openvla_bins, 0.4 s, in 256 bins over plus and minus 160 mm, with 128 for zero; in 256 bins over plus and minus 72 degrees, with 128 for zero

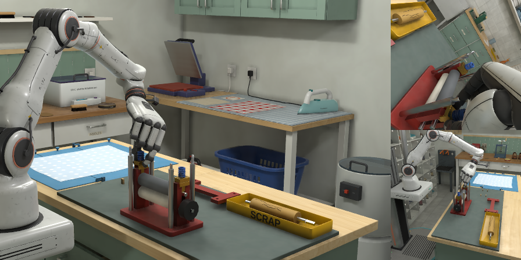R -163 91 1840, -23 97 -8, 68 10 -73, 9, tips 21 45 176, 22 86 178, 9 64 89, -15 61 79, -31 60 72. Base. Camera 660, 1 -98 -21

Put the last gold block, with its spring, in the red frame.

128 134 129 133 127 132 0 128 128 128 128 128 128 128 128 128 128 128 128 128 128 128 128 128 128
